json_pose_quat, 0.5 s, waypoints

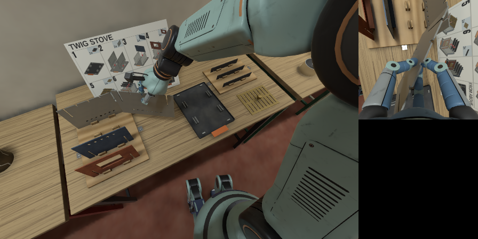R 390 291 163, 8 52 -85, 97 -25 -7, 0, tips 0 -9 146, 4 4 145, -4 4 144. Camera 41 202 615, 47 -6 -88, -12 -99 0
{"arm": {"position": [0.390, 0.291, 0.163], "rotation": [0.191, -0.766, -0.582, -0.195], "gripper": 0.000, "thumb": [0.000, -0.009, 0.146], "index": [0.004, 0.004, 0.145], "middle": [-0.004, 0.004, 0.144]}}

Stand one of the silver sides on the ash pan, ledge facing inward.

{"arm": {"position": [0.417, 0.150, 0.171], "rotation": [0.155, -0.860, -0.433, -0.223], "gripper": 0.040, "thumb": [0.000, 0.021, 0.124], "index": [-0.027, -0.016, 0.112], "middle": [0.027, -0.015, 0.113]}}
